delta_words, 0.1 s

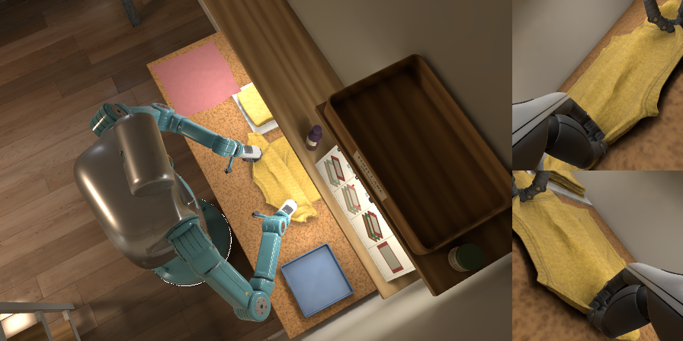R 110 1682 359, 1 100 0, 64 -1 77, 0, tips 15 45 122, 19 58 125, 4 54 123. L -26 1682 578, 0 100 0, -97 0 -22, 0, tips 13 -44 122, 17 -57 125, 4 -54 123. Base. Camera 1698, -1 95 30, 100 1 0

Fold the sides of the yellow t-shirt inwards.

R left 1 up 1t503519491i501482492m500495498 L left 2 up 1 tipaway 0t505480490i503519492m501503498
